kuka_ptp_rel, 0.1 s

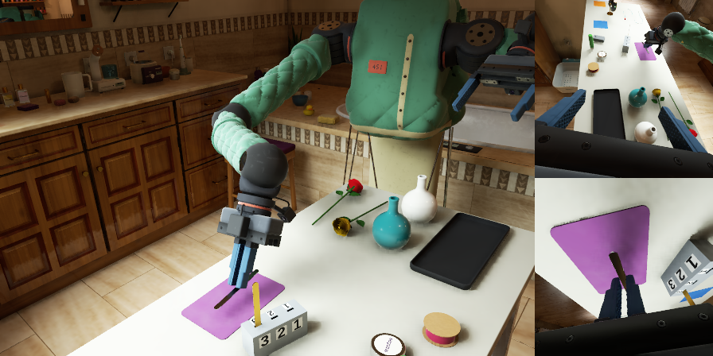R joints 70 13 -66 66 -138 76 -126, 1057 25 44, 53 3 -85, 8 99 8, 9. L joints 39 77 -23 138 -112 64 30, 639 337 286, 72 -32 -61, -43 -90 -4, 110. Torso joints 585. Camera 1545 415 511, -77 -50 -40, -53 85 -4

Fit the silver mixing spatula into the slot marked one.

R: PTP_REL {A1 0.05, A2 -0.77, A3 1.62, A4 -0.90, A5 1.00, A6 1.10, A7 2.18}
R: GRIP(4.2)
